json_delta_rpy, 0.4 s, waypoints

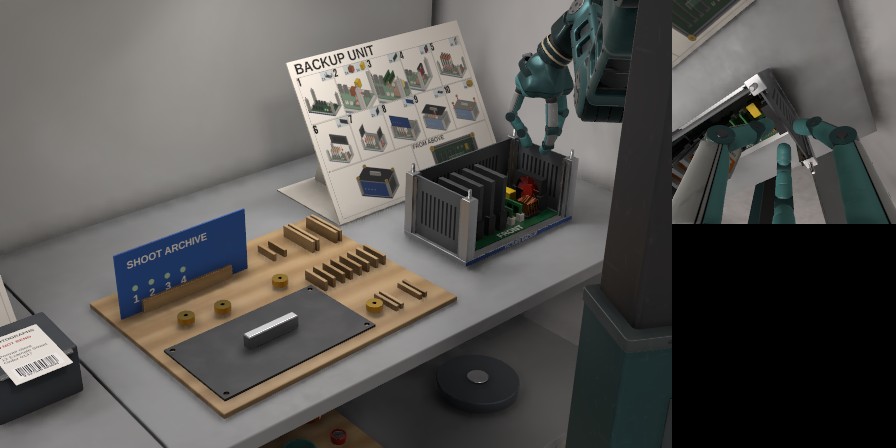R 599 -106 133, -1 -3 -100, -55 -84 3, 28, tips 0 -23 153, 19 11 153, -20 11 153. Base. Camera -926 557 816, 87 -17 -46, -19 -98 -1

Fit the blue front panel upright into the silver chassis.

{"arm": {"position": {"x": -37.3, "y": 128.9, "z": 46.5}, "rotation": {"roll": -1.3, "pitch": -7.7, "yaw": 8.3}, "grip": 0.18, "thumb": {"thumb_x": 0.0, "thumb_y": 1.4, "thumb_z": 0.0}, "index": {"index_x": 0.0, "index_y": -0.6, "index_z": 0.0}, "middle": {"middle_x": 1.2, "middle_y": -1.1, "middle_z": 0.0}}}
